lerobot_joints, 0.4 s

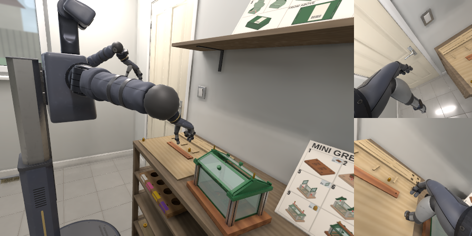R joints 81 74 -101 129 32 -64 81, 485 -296 140, 11 -2 -99, 98 -14 11, 48, tips 15 15 124, 24 78 125, 7 78 125, -10 40 66, -22 40 59. L joints 103 67 -69 125 81 -94 56, 456 259 388, 0 0 -100, -100 0 0, 96, tips 15 12 123, 21 -106 124, 4 -106 125, -13 -107 122, -28 -104 102. Torso joints 775. Base. Camera -79 -930 484, 60 75 -26, 79 -61 8
{"right_j1.pos": 81.5, "right_j2.pos": 73.8, "right_j3.pos": -100.6, "right_j4.pos": 129.3, "right_j5.pos": 31.9, "right_j6.pos": -63.9, "right_j7.pos": 80.9, "right_grip.pos": 50, "right_thumb_x.pos": 15.0, "right_thumb_y.pos": 14.9, "right_thumb_z.pos": 124.3, "right_index_x.pos": 24.0, "right_index_y.pos": 78.1, "right_index_z.pos": 125.1, "right_middle_x.pos": 6.6, "right_middle_y.pos": 77.8, "right_middle_z.pos": 125.1, "right_ring_x.pos": -10.2, "right_ring_y.pos": 40.5, "right_ring_z.pos": 65.7, "right_little_x.pos": -21.7, "right_little_y.pos": 39.5, "right_little_z.pos": 59.0, "left_j1.pos": 102.8, "left_j2.pos": 66.7, "left_j3.pos": -69.2, "left_j4.pos": 125.0, "left_j5.pos": 81.4, "left_j6.pos": -94.1, "left_j7.pos": 56.3, "left_grip.pos": 100, "left_thumb_x.pos": 15.1, "left_thumb_y.pos": 12.0, "left_thumb_z.pos": 123.1, "left_index_x.pos": 21.1, "left_index_y.pos": -105.7, "left_index_z.pos": 124.2, "left_middle_x.pos": 4.0, "left_middle_y.pos": -106.2, "left_middle_z.pos": 125.3, "left_ring_x.pos": -12.5, "left_ring_y.pos": -106.9, "left_ring_z.pos": 121.5, "left_little_x.pos": -28.1, "left_little_y.pos": -104.4, "left_little_z.pos": 102.2, "t1.pos": 775.4, "forward.pos": 0.0, "left.pos": 0.0, "turn_left.pos": 0.0}

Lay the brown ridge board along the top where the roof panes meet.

{"right_j1.pos": 78.0, "right_j2.pos": 55.1, "right_j3.pos": -99.0, "right_j4.pos": 116.1, "right_j5.pos": 35.9, "right_j6.pos": -66.5, "right_j7.pos": 82.6, "right_grip.pos": 50, "right_thumb_x.pos": 15.0, "right_thumb_y.pos": 15.5, "right_thumb_z.pos": 123.7, "right_index_x.pos": 24.0, "right_index_y.pos": 78.3, "right_index_z.pos": 125.1, "right_middle_x.pos": 6.6, "right_middle_y.pos": 77.9, "right_middle_z.pos": 125.1, "right_ring_x.pos": -10.3, "right_ring_y.pos": 40.5, "right_ring_z.pos": 65.7, "right_little_x.pos": -21.9, "right_little_y.pos": 39.6, "right_little_z.pos": 58.5, "left_j1.pos": 102.8, "left_j2.pos": 66.7, "left_j3.pos": -69.2, "left_j4.pos": 125.0, "left_j5.pos": 81.4, "left_j6.pos": -94.0, "left_j7.pos": 56.3, "left_grip.pos": 100, "left_thumb_x.pos": 15.1, "left_thumb_y.pos": 12.0, "left_thumb_z.pos": 123.1, "left_index_x.pos": 21.1, "left_index_y.pos": -105.7, "left_index_z.pos": 124.2, "left_middle_x.pos": 4.0, "left_middle_y.pos": -106.2, "left_middle_z.pos": 125.3, "left_ring_x.pos": -12.5, "left_ring_y.pos": -106.9, "left_ring_z.pos": 121.5, "left_little_x.pos": -28.1, "left_little_y.pos": -104.4, "left_little_z.pos": 102.2, "t1.pos": 775.5, "forward.pos": 0.0, "left.pos": 0.0, "turn_left.pos": 0.0}
